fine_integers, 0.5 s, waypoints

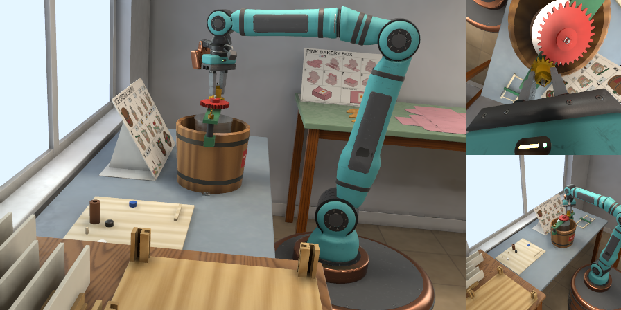R 511 -29 299, 0 1 -100, 60 80 1, 29. Base. Camera 168 1664 645, 15 -94 -31, -98 -18 8
51117,-2899,29891,-9879,-29812,-93,2911,0,0,0

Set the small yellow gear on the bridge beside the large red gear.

51096,-2905,29837,-9896,-29822,-58,4011,-1,-5,0
